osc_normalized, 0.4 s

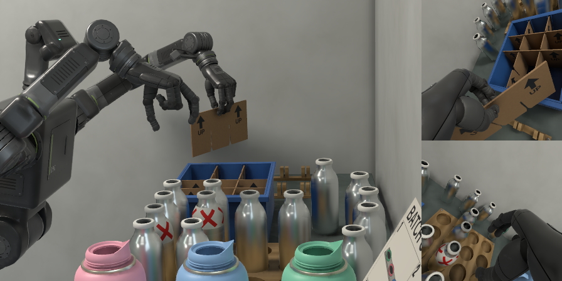R 499 -341 1124, 18 0 -98, 98 0 18, 63, tips 15 8 124, 24 86 126, 6 86 125, -10 40 66, -21 39 59. L 516 266 1038, -1 1 -100, -72 69 2, 0, tips 17 -45 121, 22 -59 123, 4 -57 121, -9 -33 67, -20 -33 62. Base. Camera 778 -1748 1384, -14 97 -21, 99 13 -5

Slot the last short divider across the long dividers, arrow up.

[0.002, -0.001, -0.001, 0.000, 0.000, 0.000, -0.31, 0.000, 0.000, 0.000, 0.000, 0.000, 0.000, 0.000, 0.000, 0.000, 0.000, 0.000, 0.000, 0.000, 0.000, 0.000, 0.083, -0.302, -0.001, 0.009, 0.004, -0.444, 1.00, 0.000, 0.000, 0.000, 0.000, 0.000, 0.000, 0.000, 0.000, 0.000, 0.000, 0.000, 0.000, 0.000, 0.000, 0.000, 0.000, 0.000, 0.000]
